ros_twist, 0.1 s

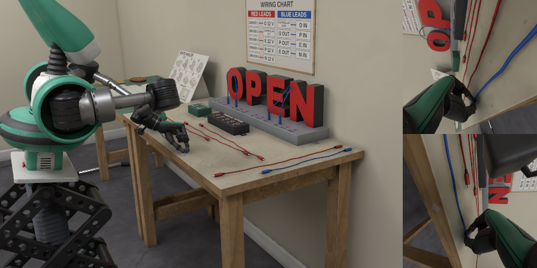R 498 -3 12, 16 -69 -70, 98 18 5, 0, tips 14 38 124, 16 59 126, 6 45 63, -10 43 56, -22 42 51. L 497 348 16, -11 70 -71, -98 -19 -3, 1, tips 15 -36 123, 16 -59 124, 7 -45 63, -10 -43 56, -22 -42 51. Base. Camera -77 -1447 578, 39 87 -31, 90 -43 -6

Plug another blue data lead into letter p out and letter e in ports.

right_twist: {linear: {x: 0.000, y: 0.000, z: 0.000}, angular: {x: 0.00, y: 0.00, z: 0.00}}
right_gripper: {position: 0.000}
right_thumb: {thumb_x: 0.000, thumb_y: 0.000, thumb_z: 0.000}
right_index: {index_x: 0.000, index_y: 0.000, index_z: 0.000}
right_middle: {middle_x: 0.000, middle_y: 0.000, middle_z: 0.000}
right_ring: {ring_x: 0.000, ring_y: 0.000, ring_z: 0.000}
right_little: {little_x: 0.000, little_y: 0.000, little_z: 0.000}
left_twist: {linear: {x: 0.000, y: 0.000, z: 0.000}, angular: {x: 0.00, y: 0.00, z: 0.00}}
left_gripper: {position: 0.000}
left_thumb: {thumb_x: 0.000, thumb_y: 0.000, thumb_z: 0.000}
left_index: {index_x: 0.000, index_y: 0.000, index_z: 0.000}
left_middle: {middle_x: 0.000, middle_y: 0.000, middle_z: 0.000}
left_ring: {ring_x: 0.000, ring_y: 0.000, ring_z: 0.000}
left_little: {little_x: 0.000, little_y: 0.000, little_z: 0.000}
cmd_vel: {linear: {x: 0.000, y: 0.000}, angular: {z: 0.00}}
